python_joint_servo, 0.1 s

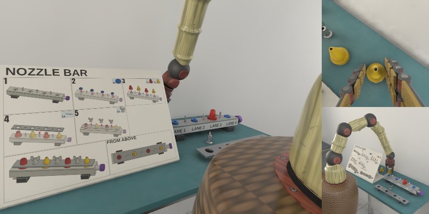R joints 6 25 41 87 80 27 52, 677 56 41, 38 40 -83, 74 -68 0, 39. Torso joints 282. Base. Camera 0 247 289, 89 -37 -25, -37 -93 6
arm.servo_j([0.106, 0.442, 0.720, 1.513, 1.401, 0.466, 0.914])
arm.gripper.move(0.039)
torso.move(0.282)
base.move(0.000, 0.000, 0.000)

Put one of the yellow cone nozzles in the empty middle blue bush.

arm.servo_j([0.106, 0.444, 0.716, 1.513, 1.396, 0.466, 0.919])
arm.gripper.move(0.017)
